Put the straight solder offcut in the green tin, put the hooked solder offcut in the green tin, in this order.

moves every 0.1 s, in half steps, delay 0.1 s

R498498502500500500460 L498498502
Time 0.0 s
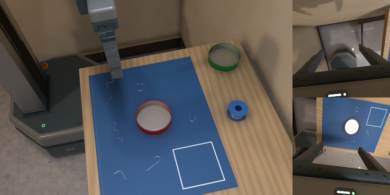C556 R478626366500600500519500402128e402556327 L522636499500600500519500402128e473586567

R494510503500490500460
R489530505500476500460
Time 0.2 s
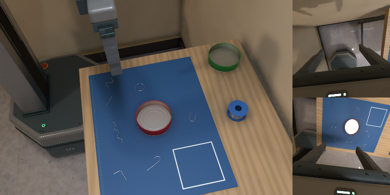C556 R478626366500600500519500402110e402556327 L522636499500600500519500402128e473586567

R483558508500462500460
R477584509500454500460
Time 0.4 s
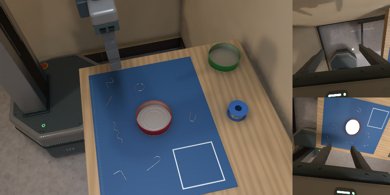C556 R478629366500600500526500404055e402558327 L522636499500600500519500402128e473586567

R472600513500452500500
R470608514500450500500
